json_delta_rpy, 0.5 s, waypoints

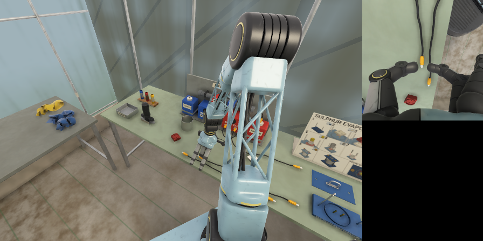R 505 -204 926, -1 2 -100, -54 84 2, 19, tips 0 -22 158, 30 124 157, 0 20 160, -30 122 159. Base. Head -23 41. Camera 18 170 1705, 70 -30 -65, -39 -92 0

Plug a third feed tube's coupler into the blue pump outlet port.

{"arm": {"position": {"x": -2.0, "y": -4.6, "z": -35.0}, "rotation": {"roll": 0.3, "pitch": -0.2, "yaw": 0.0}, "grip": 0.13, "thumb": {"thumb_x": 0.0, "thumb_y": 0.1, "thumb_z": 0.0}, "index": {"index_x": 0.0, "index_y": 0.2, "index_z": -0.2}, "middle": {"middle_x": 0.0, "middle_y": -0.1, "middle_z": 0.1}, "ring": {"ring_x": 0.0, "ring_y": 3.3, "ring_z": -3.2}}, "head": {"pan": 0.4, "tilt": 0.1}}
